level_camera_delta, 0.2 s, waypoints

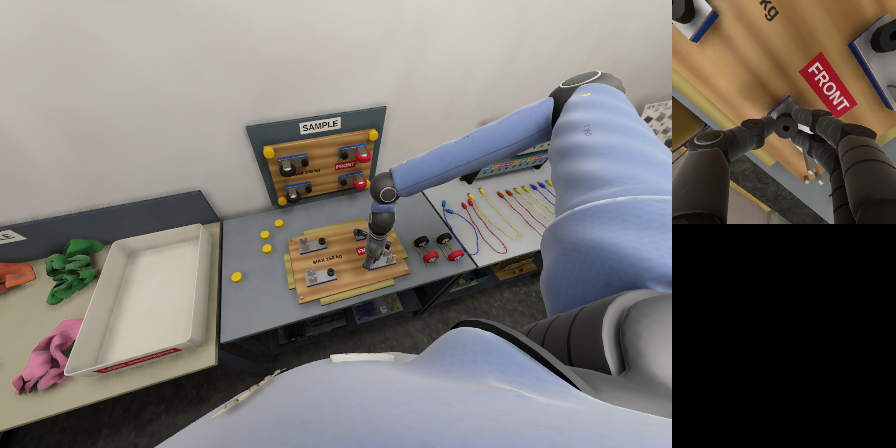R 139 783 426, 1 100 1, 49 -2 87, 17, tips 0 -21 176, 15 19 177, -15 19 178. Camera 857, 0 79 61, 100 0 0

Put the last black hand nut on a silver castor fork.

R500505500500500500485t500510497i500493498m500493498
